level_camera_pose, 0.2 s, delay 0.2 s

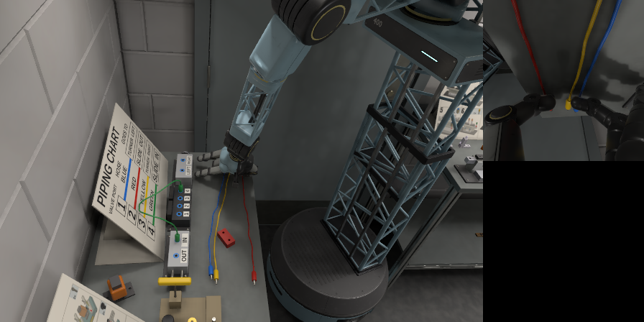R 55 936 933, -3 90 43, -100 -5 4, 24, tips 0 -25 158, 30 125 157, 0 23 160, -30 125 157. Camera 955, 6 68 73, 100 -9 0
R514734483497590543400495504024t500500500i500500500m500500500r500500500

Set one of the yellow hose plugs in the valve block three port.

R514737483497590543400495504025t500501500r500500501
